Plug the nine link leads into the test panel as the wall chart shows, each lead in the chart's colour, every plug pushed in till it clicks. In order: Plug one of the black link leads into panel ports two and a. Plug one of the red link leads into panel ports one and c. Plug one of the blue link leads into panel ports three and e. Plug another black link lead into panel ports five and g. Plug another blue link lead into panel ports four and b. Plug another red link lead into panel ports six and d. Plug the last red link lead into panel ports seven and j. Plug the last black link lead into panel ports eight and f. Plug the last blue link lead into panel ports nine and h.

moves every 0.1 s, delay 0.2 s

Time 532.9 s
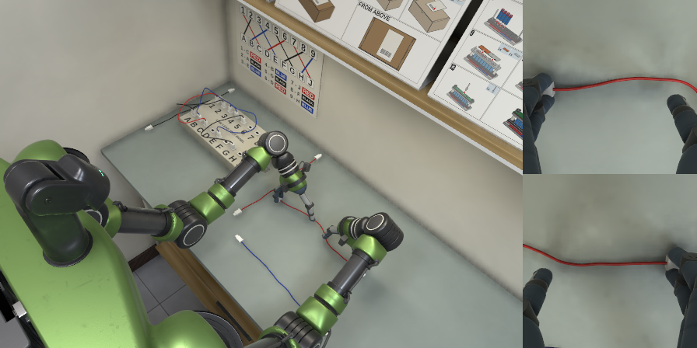C549 R562797431491599509566513426120t500429646i512567648m488566648e520761350 L528797472509599492573488433119t500570645i512434648m488434648e449762430

Ri500501500m500501499
R500500499i500502499m500503498 Li500498499m500497499
Li500498499m500497499
Ri500502499m500503499 Li500497498
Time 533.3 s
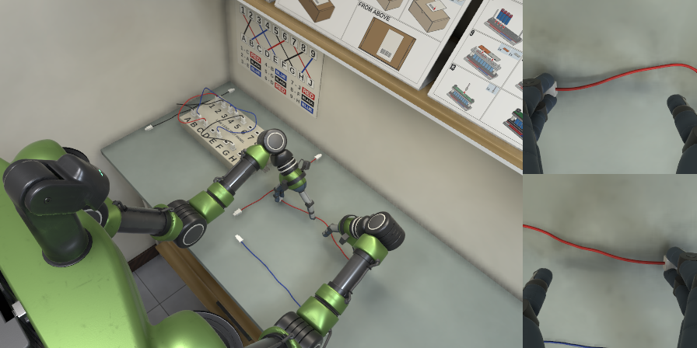C549 R562795431491599510566514426119t500429646i512566648m488565648e521761350 L528795472510599491573486433118t500570645i512435648m488435649e449761430

Ri500502499m500503499 Li500497499m500497498
hold
hold
Li500499500m500498499
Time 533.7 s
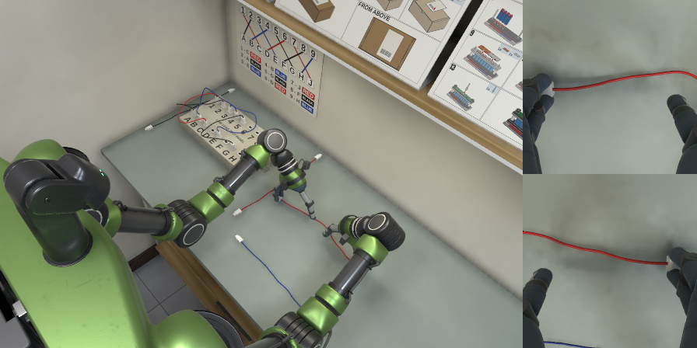C549 R562795431491599510566514426122t500429646i512568647m488568647e521761350 L528795472510599490573486433121t500570645i512432647m488432647e449761430

Rm500501500
R499498499 L499499500
R499493499 L499494500
R499487500 L499487499
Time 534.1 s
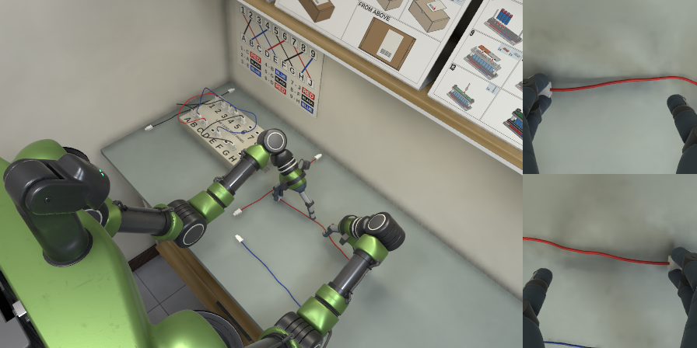C549 R562795431491599510566514426123t500429646i512569646m488569646e521761350 L528795472510599490573486433123t500570645i512430647m488430646e449761430

R498480501 L501480498
R497477502 L502477496m500500501
R497482502 L502482496i500501500
Ri500499500
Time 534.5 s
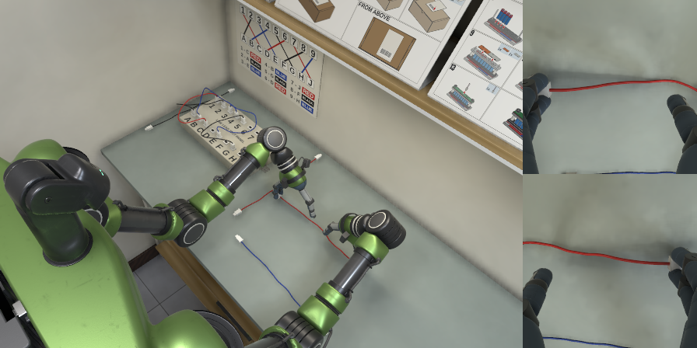C549 R562792431491599510566514426123t500429646i512570646m488570646e521760351 L528792472510599491573486433123t500570645i512430646m488430646e449761431

hold
Lm500501500
hold
Rm500499500 Li500501500
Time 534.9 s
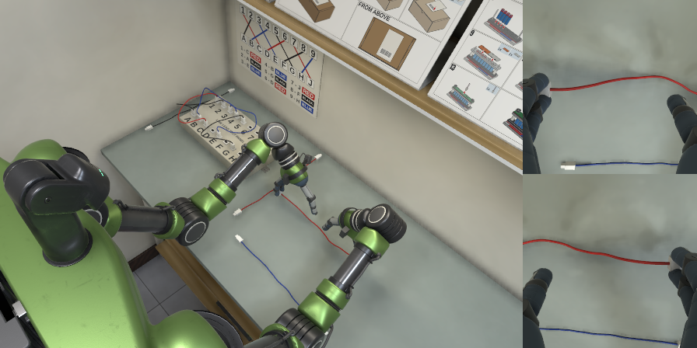C549 R561788432491599510566514426123t500429646i512569646m488570646e521759352 L529788471510599491573486433123t500570645i512431646m488430647e450760431

hold
R500494500502502499500i500499501 L499494500502498498500
R501485501504507496500 L500484501504494495500
R501476501506513494500m500501500 L500475501506488492500
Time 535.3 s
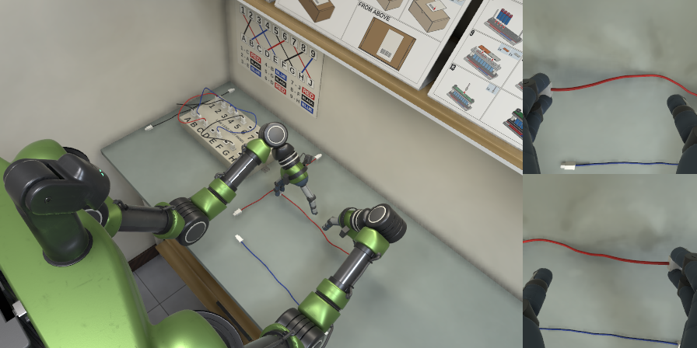C549 R561788432491599510566514426122t500429646i512569646m488569647e521759352 L529788471510599490573486433122t500570645i512431646m488431647e450760431

R500470500508521493500 L498470499506482490500
R498471498509527494500 L496470497505477489500
R497476496510530496500 L492475495502474489500i500499500m500499499
R496482493510531499500 L490481494499473489500
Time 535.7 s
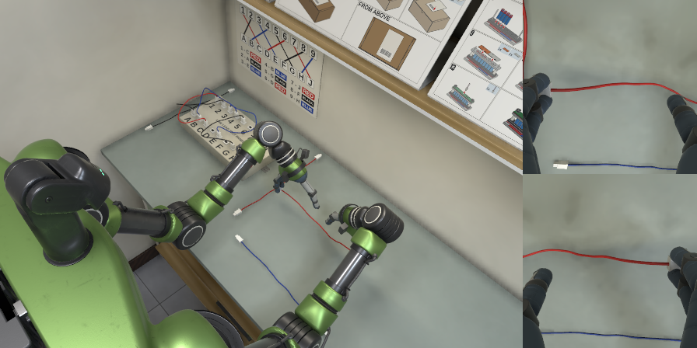C549 R562782433498599516557515419122t500429646i512569647m488569647e519762350 L529782472518598497579484440122t500570645i512432646m488431647e448763429

R495488490511531502500 L487487494497473489500
R494491486512531504500 L484491493495473489500
R492494483513531505500 L481494492493473488500
R490494479514530506500 L478496490492473488500
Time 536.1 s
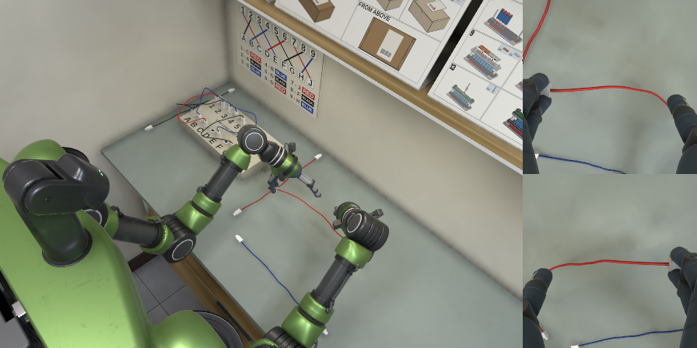C549 R561775431507596526527523407122t500429646i512569647m488569647e512768344 L527775471529595505590474466122t500570645i512431646m488431646e441770422

R488495476515529507500 L474496489491474487500
R487494475516525507500i500500499 L473495487491476487500i500501501m500500501
R486493476515521505500 L474494487492480488500
R488493481511515503500 L480494488495486490500
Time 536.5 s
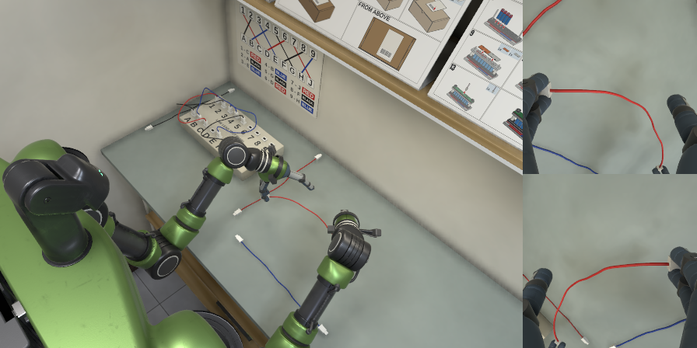C549 R558773426512592537493538408122t500429646i512569647m488569647e503775333 L520773468540591508592460497123t500570645i512430646m488431646e431776413

R492495488506508502500
hold
hold
Ri500499501 Li500501500
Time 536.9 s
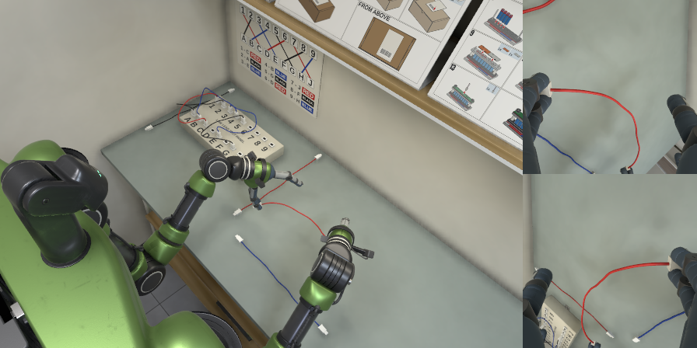C549 R555771419516587547473550418122t500429646i512569646m488569647e495780324 L513771464549587510585450516122t500570645i512431647m488431647e422780405

R499500499 L499499499m500501500
hold
Li500500499
R499500499
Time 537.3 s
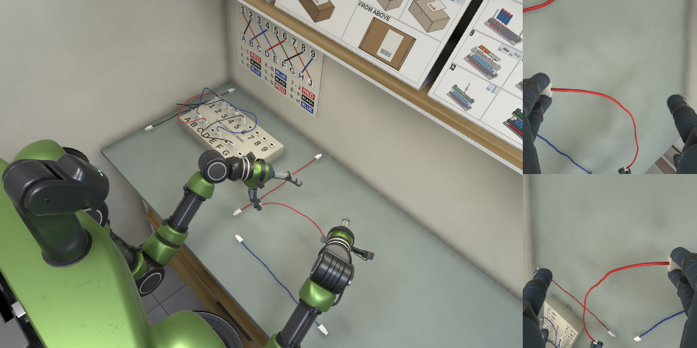C549 R555771419516587547473550418122t500429646i512569646m488569647e495780324 L513771465549586510585449517122t500570645i512431647m488431647e421780404

R499500499 L499499499m500499499
hold
hold
Li500499500
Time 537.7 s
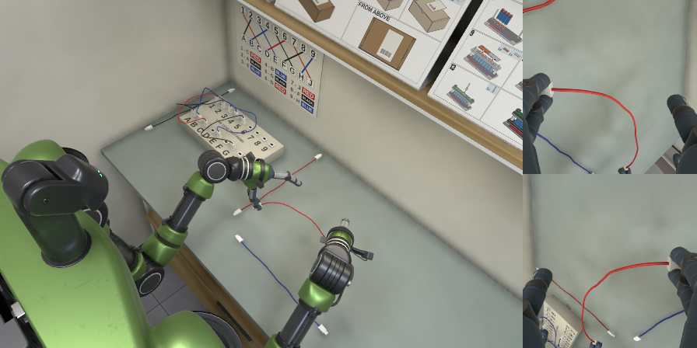C549 R554771419516587547473550418122t500429646i512569647m488569647e494780323 L513771464549586510585450517121t500570645i512432646m488432647e421780404

hold
hold
hold
R499499499t500507500i500501500 L498499499t500492500i500501500m500501500
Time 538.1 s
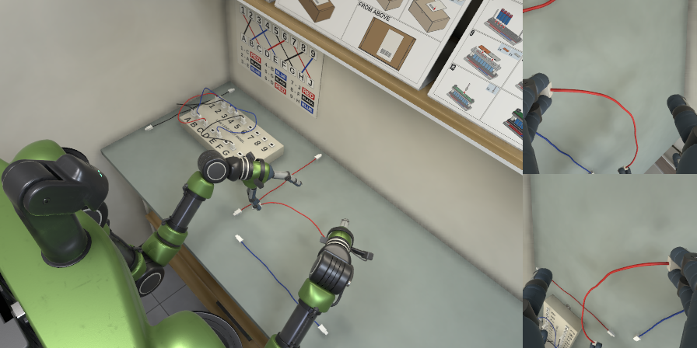C549 R554771419516587547473550418122t500429646i512569647m488569647e494780323 L513771464549586510585450517122t500570645i512431646m488431646e421780404

R499498498t500511500i500501500 L497498499t500495501i500504501m500504501
Rt500511500i500500499 L497497499t500485503i500513503m500513503
Rt500500501i500496501m500496501 Lt500473504i500524504m500524504
R499498499t500509503i500486503m500486503 Lt500462501i500531503m500531503
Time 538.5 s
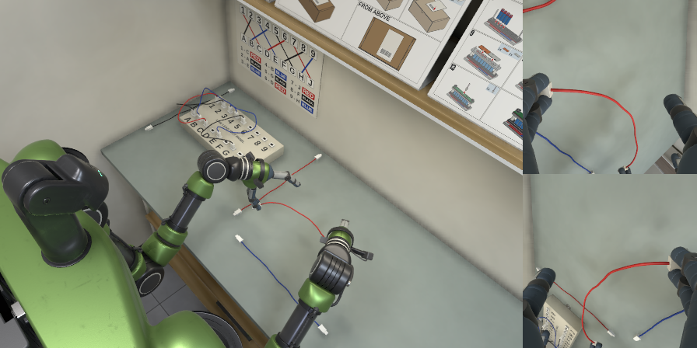C549 R554771419516587547473550418117t500435646i512570647m488569647e494780323 L513771464549586510585450517116t500565646i512432646m488432646e421780404

Rt500523503i500476504m500475504 L499498500
Rt500536500i500470503m500470503 Lt500475492i500522496m500522496
Rt500529499i500477502 Lt500527497i500480496m500480496
Rt500525492i500477496m500477496 Li500471495m500471495
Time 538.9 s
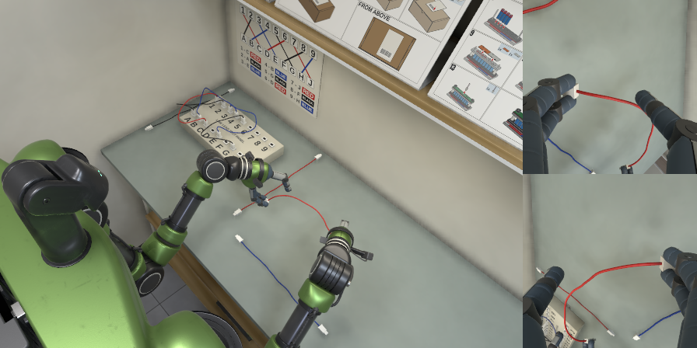C549 R554771418516587547473550418095t500446649i512558649m488558649e494780323 L513771464549586510585450517054t500531649i512460650m488460650e421780404

Rt500478497i500511495m500512495 L500499499i500466495m500466495
R500499499t500467499i500525495m500526495 Li500478494m500478494
Ri500533495m500533495 Li500487496m500487496
Rt500484499i500525495m500525495 Li500494498m500494498
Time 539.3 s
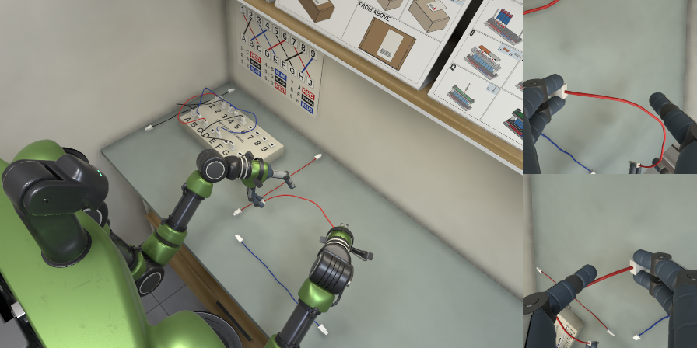C549 R554771419516587547473550418041t500475645i512533648m488533648e494780323 L512770464549586510585449517097t500554646i512441646m488441646e421780404

Ri500515496m500515496 Li500500499m500499500
R500498500m500508498 Li500504502m500504502
Ri500501500m500502500 Li500507502m500507502
Ri500497501m500497501 Li500508503m500508503
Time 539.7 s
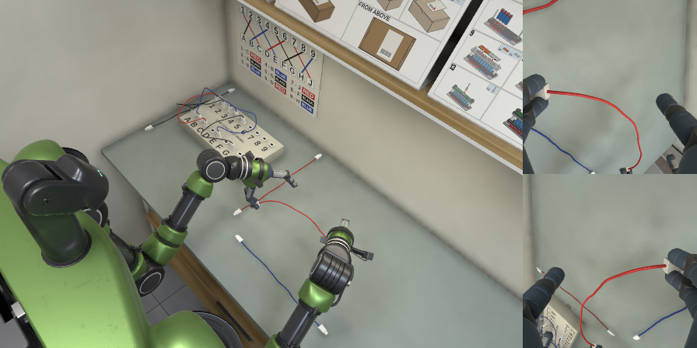C549 R554771418516587547473550418107t500442646i512567643m488567643e494780323 L513770464549586510585450517112t500558646i512429642m488429642e421780404

Ri500494502m500494502 Li500509503m500509503
Ri500492503m500493503 Li500508502m500508502
Ri500492503m500492503 Li500507502m500507502
Ri500492503m500493502 Li500505501m500505501
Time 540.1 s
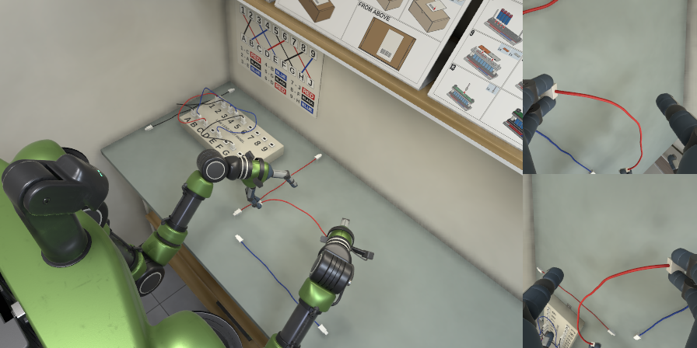C549 R554770419516587547473550418108t500442646i512567643m488567643e495780324 L513770464549586510585450517104t500558646i512437645m488437645e421780404

Rt500505500i500496502m500496502 Lt500495500i500502501m500502501
Rt500508500i500498501m500498501 L500499499t500496500i500501500
R500498499t500510501i500491501m500492501 L500498499t500490501i500508501m500507501
Rt500521500i500481501m500481501 Lt500478500i500518501m500518501
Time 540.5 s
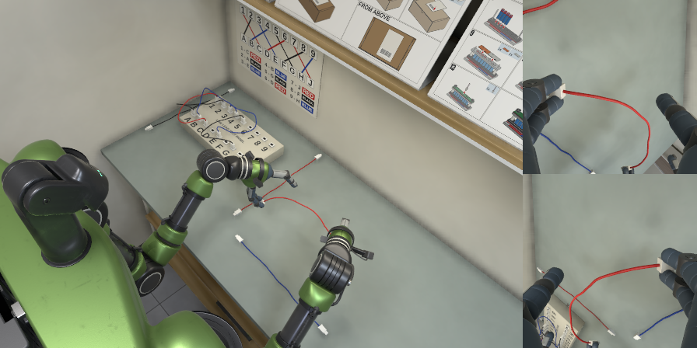C549 R554770419516587547473550418099t500443646i512559647m488559646e495780324 L513770464549586510585450517097t500558646i512444647m488444647e421780404

Rt500532496i500471499m500471499 Lt500466496i500528499m500528499
R499498499t500530495i500474499m500474499 L499498500t500469495i500525498m500525498
R499498499t500489500i500503499m500503499 Lt500511500i500495499m500495499
Ri500514499m500514499 L499498500t500523502i500483499m500483499
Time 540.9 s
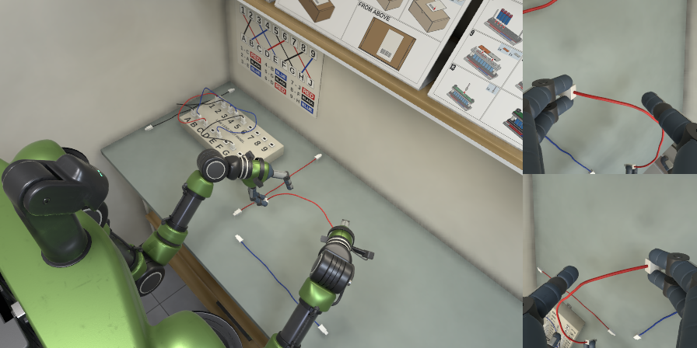C549 R555770419516587547473550418062t500464646i512543648m488543648e495780324 L513770464549586510585450517061t500536646i512458648m488458648e421780404

Ri500518499m500519499 Li500479499m500479499
Ri500513499m500513499 Li500485498m500485498
Ri500508499m500508499 L500499499i500491499
hold
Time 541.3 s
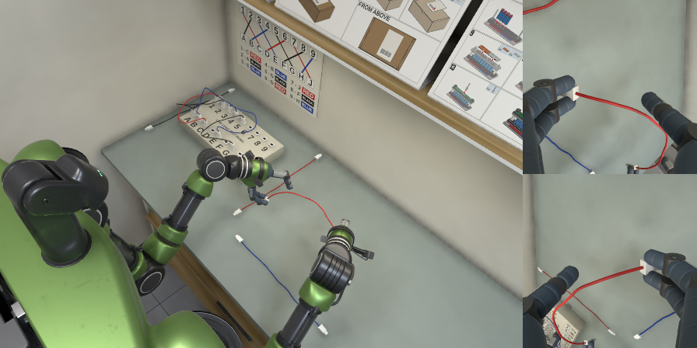C549 R554770419516587547473550418072t500456646i512545646m488545646e495780324 L513770465549586510585450517074t500545646i512454646m488454647e422780405

Ri500501500m500501500 Li500499500m500499500
Rt500505500m500500501 Lt500495500i500500501m500500501
Rt500502500i500498501m500498501 L499499499i500502501m500503501
R499498499t500510499i500490501m500490501 L499498499t500495500
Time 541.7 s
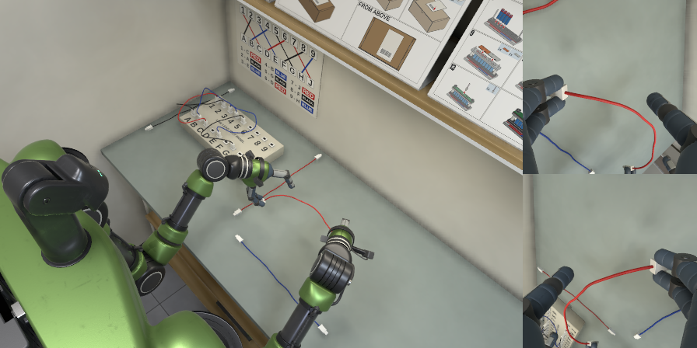C549 R554770419516587547473550418082t500453646i512553646m488552646e495780324 L513770465549586510585450517085t500548646i512446645m488446645e422780405

Rt500521497i500480500m500480500 Lt500495500m500502501
Rt500533491i500471497m500471497 Lt500495500
Rt500529491i500475496m500475496 Lt500499500i500502500m500502500
Rt500490502i500500501m500500501 Lt500491499i500509501m500510501
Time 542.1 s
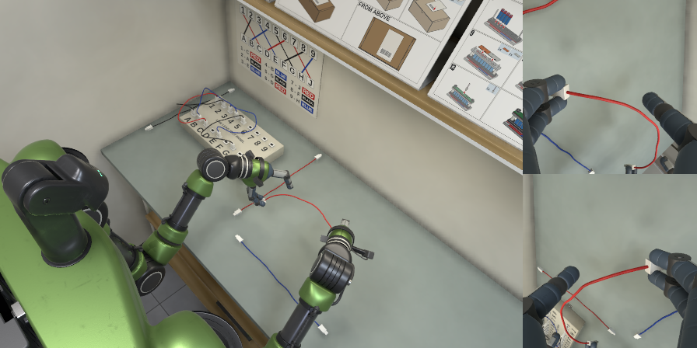C549 R554769419516587547473550418064t500463645i512544647m488544647e495780324 L513769464549586510585450517078t500543646i512447646m488448646e422780405

Rt500479506i500510502m500510502 Lt500479495i500519499m500520499
Ri500514503m500515503 Lt500467489i500528497m500529497
Ri500510501m500510501 Lt500473490i500524497m500524497
Rm500507500 Lt500516504i500499501m500499501
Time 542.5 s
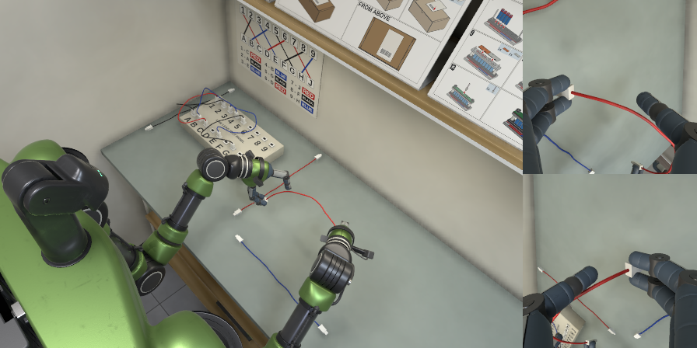C549 R554769419516587547473550418041t500473644i512531646m488530646e495780324 L513769464549586510585450517061t500533645i512455647m488455647e422780405

Rm500504500 Li500490502m500489502
Ri500501500m500501500 Li500485502m500485502
Ri500499500m500499500 Li500490501m500490501
Ri500498500m500498500 Lm500493500
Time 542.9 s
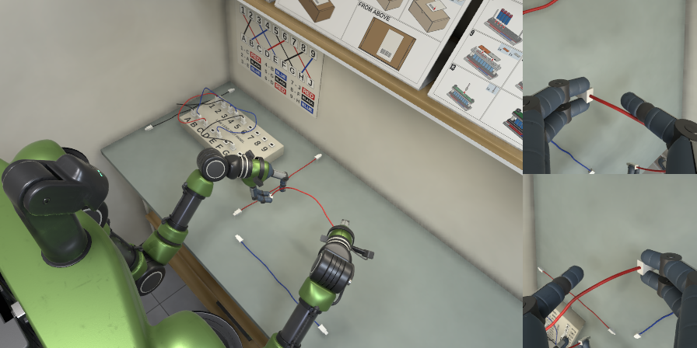C549 R554769419516587547473550418059t500464645i512540647m488540647e495780324 L513769464549586510585450517042t500527644i512468646m488468647e422780405

Ri500497499m500497499
Ri500496499 Lm500499499
Rm500497499 Li500501499m500501499
Ri500497500m500498500 Li500502499m500502499
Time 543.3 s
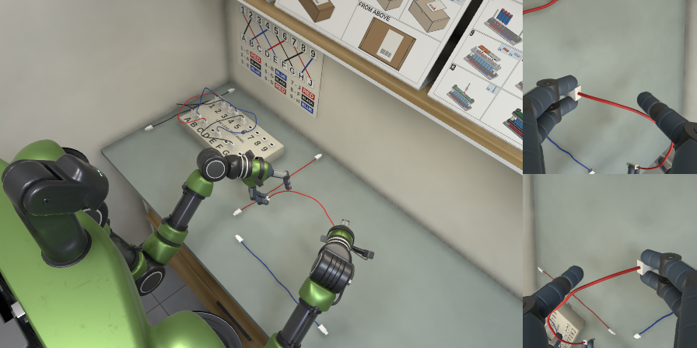C549 R554769419516587547473550418058t500464645i512539647m488539647e495780324 L513769464549586510585450517062t500538646i512458647m488458647e422780405

Rm500498500 Li500503499m500503500
R500499500i500498500 Li500503500m500503500
Ri500498500m500499501 Li500503500m500503500
R500498500m500499501 L500498499i500503500m500503500
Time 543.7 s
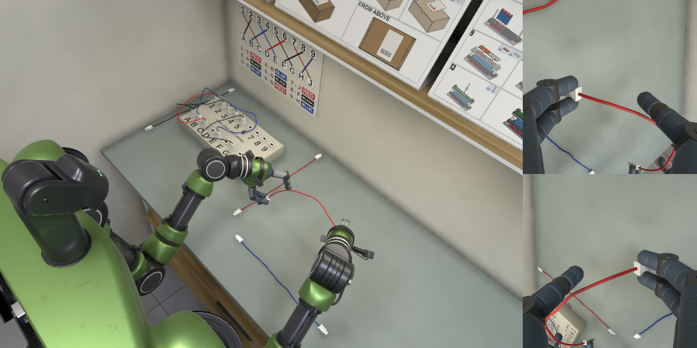C549 R554769419516587547473550418055t500464645i512536646m488536646e495780324 L513769464549586510585450517061t500538646i512460646m488460646e422780405

hold
R499498499 Li500502500
L499498499
Lm500501500
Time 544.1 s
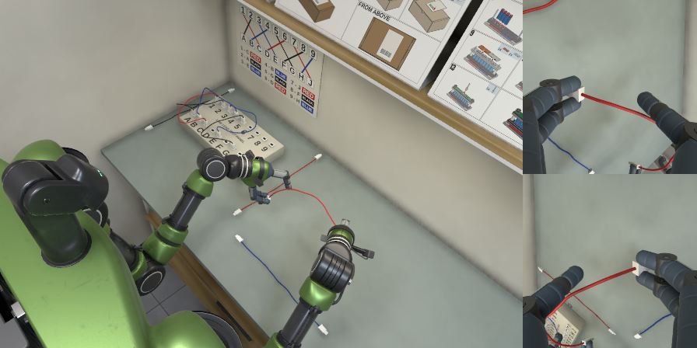C549 R555769419516587547473550418054t500464645i512535647m488535647e495780324 L513769464549586510585450517058t500538646i512463646m488463646e422780405

Ri500501500
Rm500501500
hold
Rt500501500i500499500m500499499 Lt500499500
Rt500505500i500499500 Lt500495500
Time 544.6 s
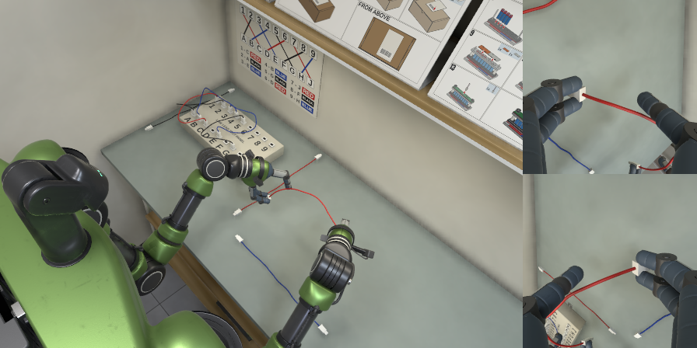C549 R554769419516587547473550418054t500464645i512535647m488535647e495780324 L513769464549586510585450517057t500538646i512464647m488464646e422780405

R500498499i500499500m500499500
Rt500505500i500501500 Lt500495500
Rt500505500i500501500 Lt500495500
Rt500505500 Lt500496499i500504500m500504500
